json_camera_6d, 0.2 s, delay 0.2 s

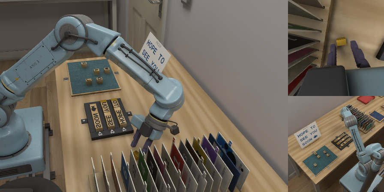R -4 168 812, -40 89 23, -67 -46 59, 34. Camera 632, 5 -81 -58
{"arm": {"position": [-0.004, 0.168, 0.812], "rotation": [-0.627, -0.086, -0.774, -0.666, -0.456, 0.590], "gripper": 0.034}}

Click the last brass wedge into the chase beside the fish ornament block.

{"arm": {"position": [-0.004, 0.182, 0.822], "rotation": [-0.627, -0.086, -0.774, -0.666, -0.456, 0.590], "gripper": 0.034}}
